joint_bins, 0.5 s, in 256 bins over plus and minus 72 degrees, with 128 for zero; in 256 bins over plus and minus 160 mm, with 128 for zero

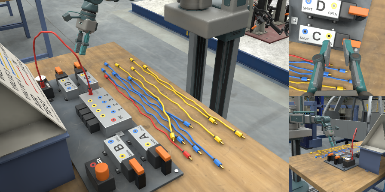R joints -5 93 74 38 4 -68 -9, 715 68 152, 42 10 -90, 22 -98 0, 25. Torso joints 700. Camera 1053 1131 633, -43 -71 -55, -85 53 -3

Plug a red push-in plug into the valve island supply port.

128 129 127 127 130 105 101 65 128
